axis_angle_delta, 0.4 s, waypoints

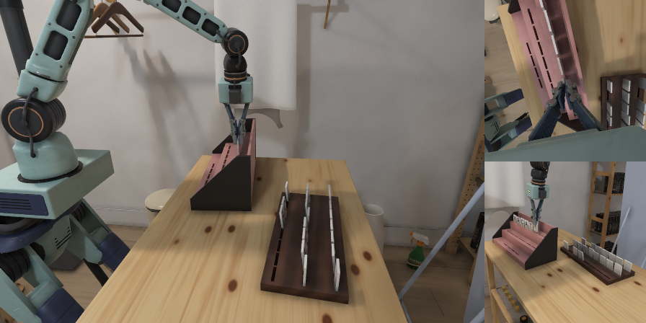R 488 245 186, -1 14 -99, 100 8 0, 4. Base. Camera 647 -647 482, -15 91 -38, 99 15 -3

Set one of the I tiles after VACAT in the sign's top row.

position: 0.0 -0.1 -0.3; rotation: -0.35 0.73 0.59 0.1; gripper: 0.0
